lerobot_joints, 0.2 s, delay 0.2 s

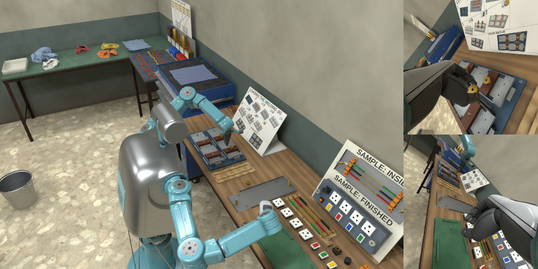R joints 101 106 -74 105 137 -73 -58, 392 -437 191, 15 21 -97, 55 79 26, 22, tips 15 29 124, 22 65 125, 4 65 125. L joints 129 23 -115 102 88 -101 139, 532 176 127, 0 0 -100, -39 -92 0, 18, tips 16 -30 124, 24 -62 125, 6 -63 125. Torso joints 201. Base. Camera -128 -1109 1198, 30 76 -57, 92 -39 -4
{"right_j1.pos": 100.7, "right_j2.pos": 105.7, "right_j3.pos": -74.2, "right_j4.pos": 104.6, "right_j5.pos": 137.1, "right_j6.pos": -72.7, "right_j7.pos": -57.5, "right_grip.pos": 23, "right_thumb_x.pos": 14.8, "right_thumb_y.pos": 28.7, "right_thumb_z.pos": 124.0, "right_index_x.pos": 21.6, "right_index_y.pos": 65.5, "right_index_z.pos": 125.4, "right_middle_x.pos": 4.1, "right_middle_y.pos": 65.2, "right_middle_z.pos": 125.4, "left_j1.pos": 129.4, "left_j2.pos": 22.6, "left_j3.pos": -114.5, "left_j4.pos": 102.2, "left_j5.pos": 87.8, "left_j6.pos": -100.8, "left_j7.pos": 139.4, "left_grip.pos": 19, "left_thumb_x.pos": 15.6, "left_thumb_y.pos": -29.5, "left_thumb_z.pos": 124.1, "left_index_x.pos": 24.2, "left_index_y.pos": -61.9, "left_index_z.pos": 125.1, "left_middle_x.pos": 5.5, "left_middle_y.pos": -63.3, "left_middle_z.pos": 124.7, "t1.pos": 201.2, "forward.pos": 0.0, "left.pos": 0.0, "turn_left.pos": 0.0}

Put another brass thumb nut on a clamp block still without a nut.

{"right_j1.pos": 100.8, "right_j2.pos": 105.7, "right_j3.pos": -74.1, "right_j4.pos": 104.5, "right_j5.pos": 137.1, "right_j6.pos": -72.8, "right_j7.pos": -57.5, "right_grip.pos": 23, "right_thumb_x.pos": 14.7, "right_thumb_y.pos": 28.7, "right_thumb_z.pos": 124.0, "right_index_x.pos": 21.5, "right_index_y.pos": 65.5, "right_index_z.pos": 125.4, "right_middle_x.pos": 4.0, "right_middle_y.pos": 65.4, "right_middle_z.pos": 125.4, "left_j1.pos": 134.4, "left_j2.pos": 37.8, "left_j3.pos": -117.4, "left_j4.pos": 114.6, "left_j5.pos": 88.7, "left_j6.pos": -104.6, "left_j7.pos": 144.4, "left_grip.pos": 3, "left_thumb_x.pos": 17.5, "left_thumb_y.pos": -54.7, "left_thumb_z.pos": 114.6, "left_index_x.pos": 21.7, "left_index_y.pos": -49.0, "left_index_z.pos": 120.2, "left_middle_x.pos": 5.5, "left_middle_y.pos": -51.3, "left_middle_z.pos": 119.7, "t1.pos": 200.7, "forward.pos": 0.0, "left.pos": 0.0, "turn_left.pos": 0.0}
